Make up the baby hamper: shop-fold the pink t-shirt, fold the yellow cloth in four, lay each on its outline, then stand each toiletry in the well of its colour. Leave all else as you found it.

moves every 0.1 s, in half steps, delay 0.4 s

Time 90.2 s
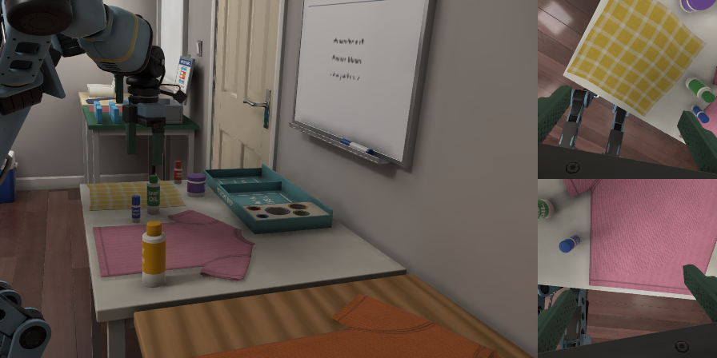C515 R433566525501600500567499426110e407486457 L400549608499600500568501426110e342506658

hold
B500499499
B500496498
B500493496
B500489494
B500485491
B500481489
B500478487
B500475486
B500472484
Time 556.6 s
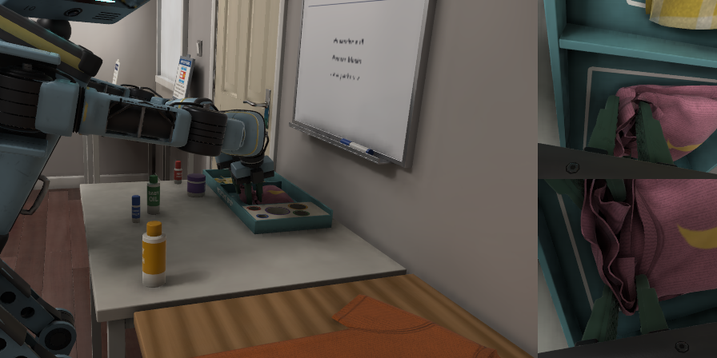C515 R496609589510596525591481537019e467544503 L486610609528594482591480537019e397552643

R490498495496500508500 L488496496497500510500
R488494496496500508500 L487496494496500508500
R487494494497500510500 L487496494496500508500
R488492496497498510500 L488492496496500508500
R490490495 L490490495498500505500
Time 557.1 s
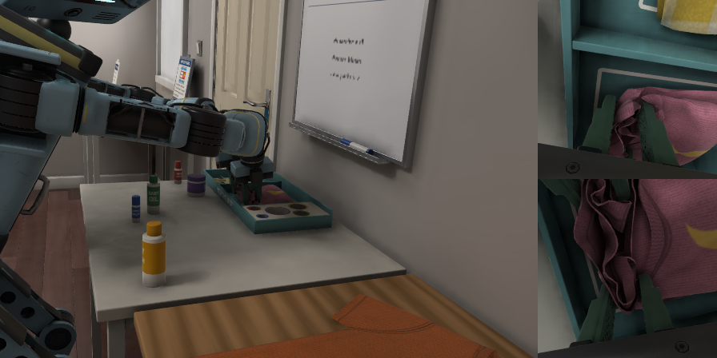C515 R494609588505597523592487538025e466544504 L484610608522595479592487538025e398551643

R489488493497500503500 L488488496499500504500
R489484493 L488484496
R490480495 L490480495
R492478496 L492478496498500501500
R495476498501500502503 L495476498498500501503
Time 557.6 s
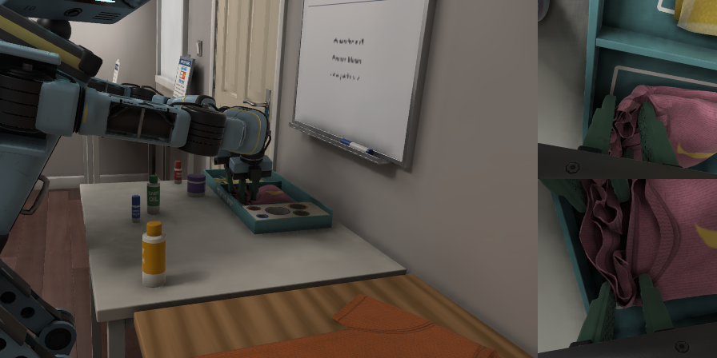C515 R491607587497598520592495539025e466544504 L480608607516596476592494538025e398551643

R498472501500500500500 L497472499500500500500
R501468502501500497500 L500468500501500497500
R503462501501500496500e506474494 L502464499
R504460499501500496500e506472494 L503460501502500495500
R503460501503500497500e506474494 L503460501
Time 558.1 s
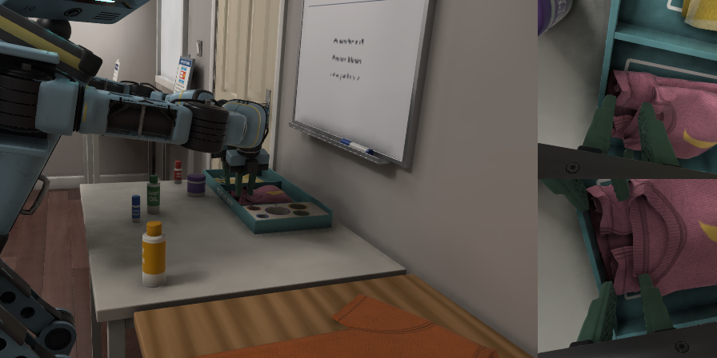C515 R489602586496598519592496538026e468541502 L478603606514596476592496538027e397548644

R503464503503500497500 L503462503502500495503
R504474501501500496503 L503474501
R503482501501500496500 L503482501501500497500
L502492499501500497500
R500496500
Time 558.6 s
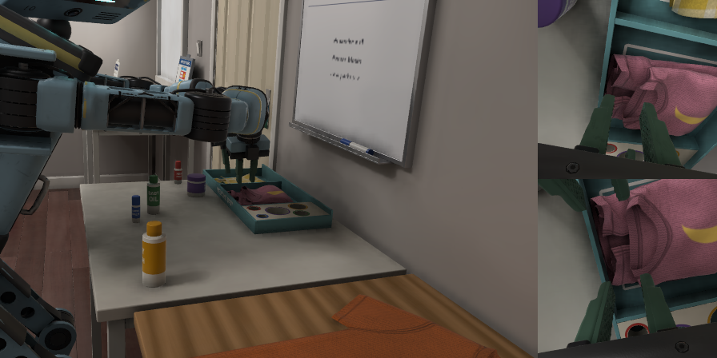C515 R489592586500598521592492538028e470535500 L478593606518596477592492538028e397544646

hold
hold
hold
hold
R500504500501500502494 L500502500499500503494
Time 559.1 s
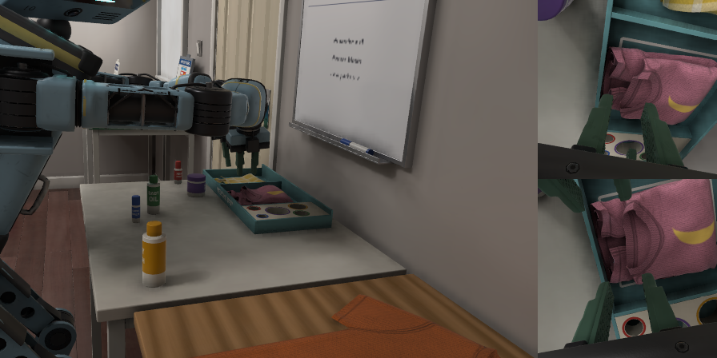C515 R490588586502598521592490538031e470533500 L479589606520596478592489538031e396542646

R500506500499500504489 L497506499497500503489
R497510499 L497510499498500505500
R496512499497500503484 L498514501499500504495
R497518499498500505500 L497516499499500504500
R497520499498500505479 L497520499498500505495
R495522498499500504500 L497524499
R496524499499500504496 L497524499498500505500
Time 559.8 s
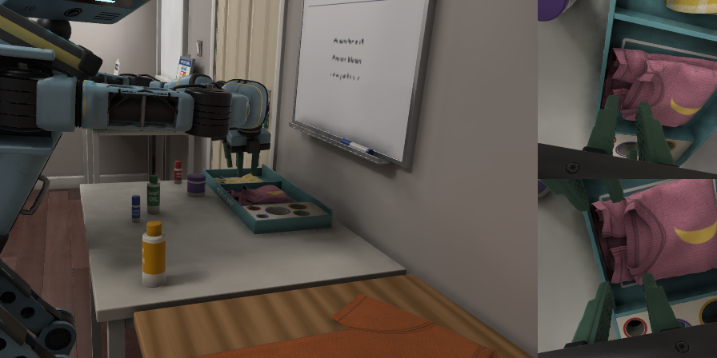C515 R490589586500598521592492538031e470534500 L479590606518596477592492538020e397543646

R497524499 L498524501
R496524499497500503495 L500524500499500504491
R497524499498500505500 L497524499498500505500
R497522499 L499522498
R499522498499500503500 L500522500
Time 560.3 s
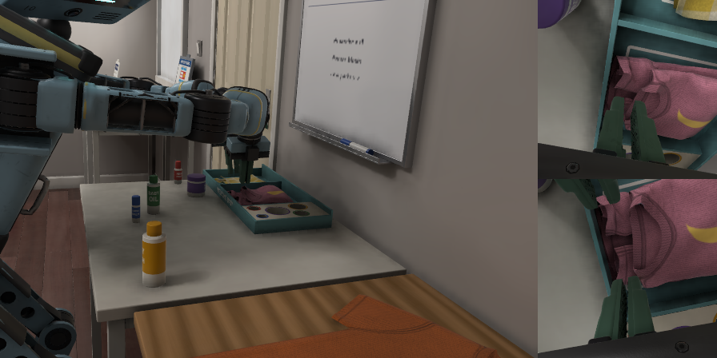C515 R489594586496598519592496538004e469537501 L478595606514596476592496538009e397545645

R500524500 L500522500
R500526500 L500526500
R500528500 L500528500
R500528500 L500528500
R500526500 L501526502
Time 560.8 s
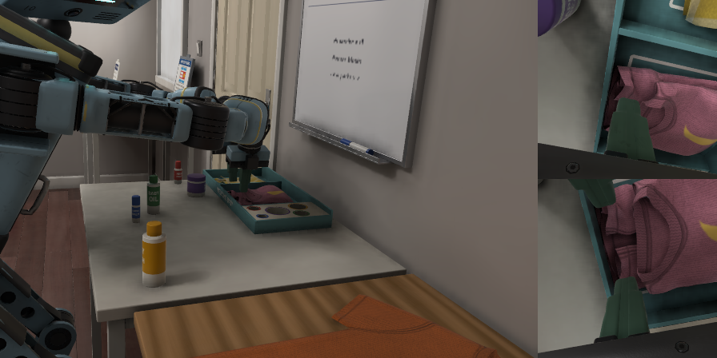C515 R488600586493598518593500538000e468541503 L478601605511596474592500538000e398548644

R500524500 L500524500
R500522500 L500522500
R500516500 L500516500
R500510500 L500510500
hold
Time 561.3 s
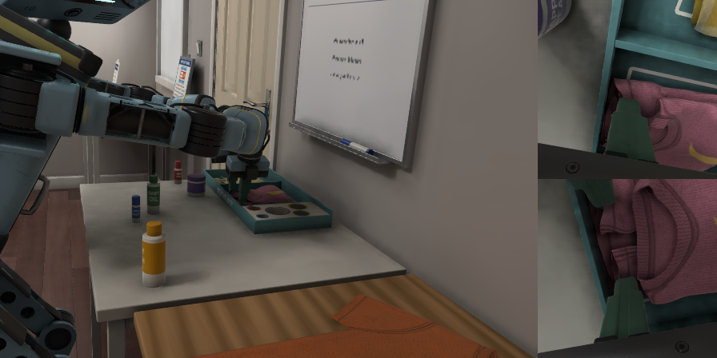C515 R488607586493598518592500538000e467545504 L478608606511596474592500538000e398551643

hold
hold
hold
hold
hold
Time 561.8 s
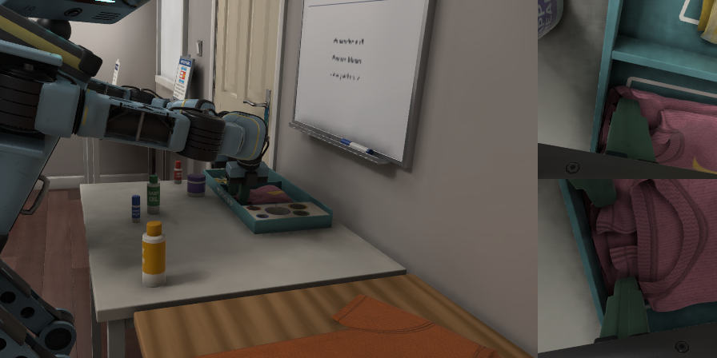C515 R488611586493598518592500538000e466547504 L478612605511596474592500538000e398553642

hold
R501502502 L500502500
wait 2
R503502501 L503502501
R505504502 L504502501
R505502502 L507502502
R505502502 L508502504
R508504504 L508502504
R508502504 L508500504
R508502504 L508502504
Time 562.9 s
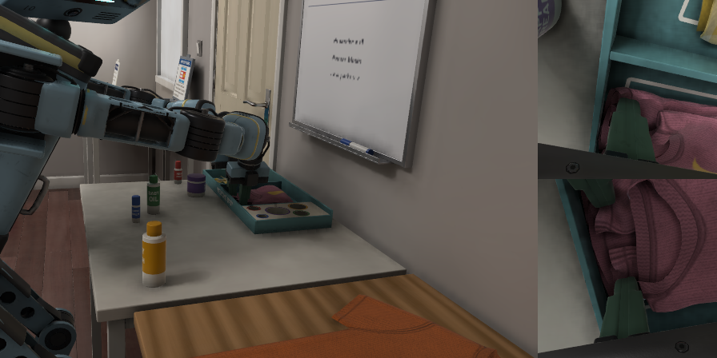C515 R489611586493598518592500538000e465547505 L478612606511596474592500538000e398553642

R510504503 L510502503
R508504504 L509502501
R508502504 L507502502
R508502504 L508502504
R508504504 L508502504
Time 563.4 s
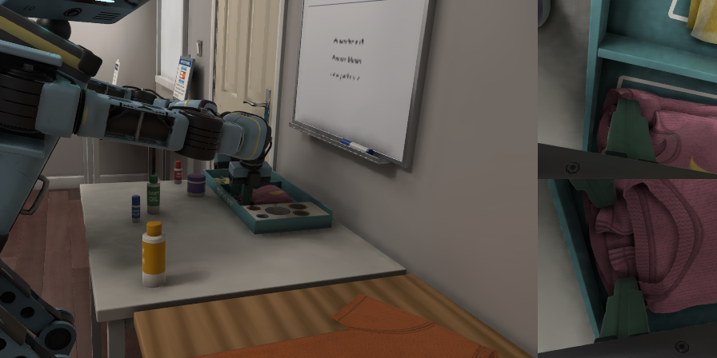C515 R490611586493598518592500538000e464547507 L480613606511596474592500538000e399553641

R508504504 L508502504
R508504504 L508502504
R508504504 L507502502
hold
L503502501
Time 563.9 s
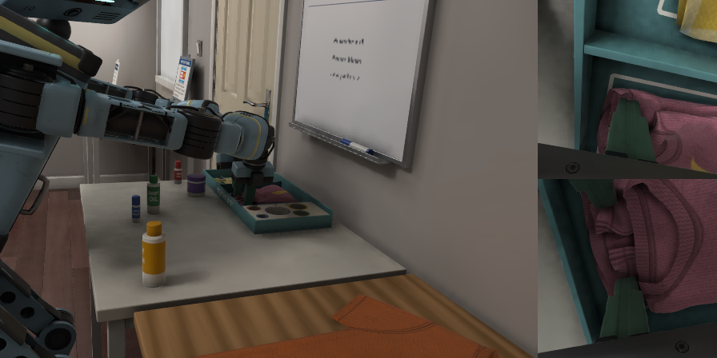C515 R492611587493598518592500538000e463547509 L482613607511596474592500538000e401553639

hold
hold
hold
R500498500502500499500 L500496500
R500492500501500497510 L500490500500502500510
R500482500501500497506 L502482499502502499506
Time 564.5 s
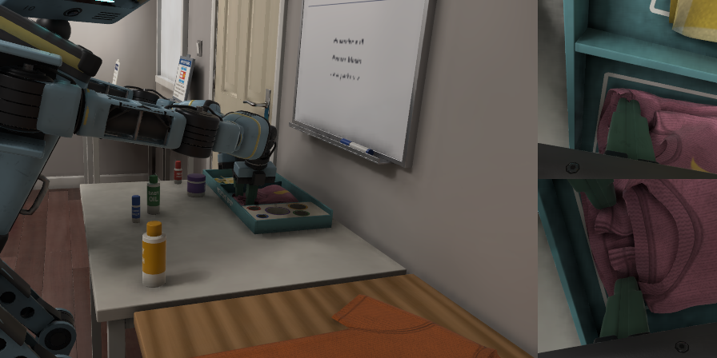C515 R493611588493598518592500538000e462546511 L483613607511596474592500538000e402553639

R498474501501500497505 L502474499501500497507
R500470500 L501470502
R500472500501500497505 L499472503501500497500
R498478501 L500476500
R500482500501500497514 L500482500501500497512
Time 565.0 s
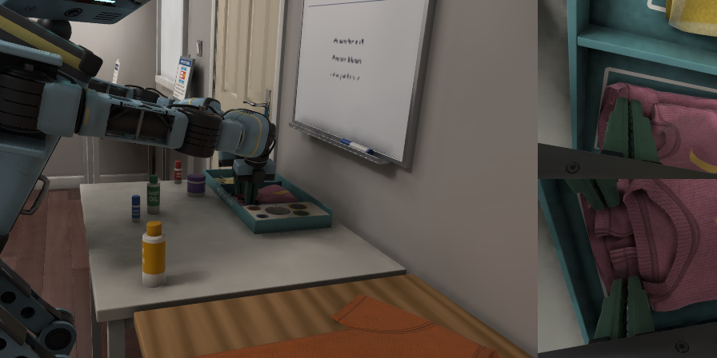C515 R493609588494598518592498538002e463546509 L483610607511596475593499537003e402552639

R502488499501500497500 L502488499
R504492501501500497511 L505492502501500497511
R506496504501500497500 L507494502501500497500
R508496506501500496511 L510496503501500497511
R510496505501500496500 L510496505501500496500
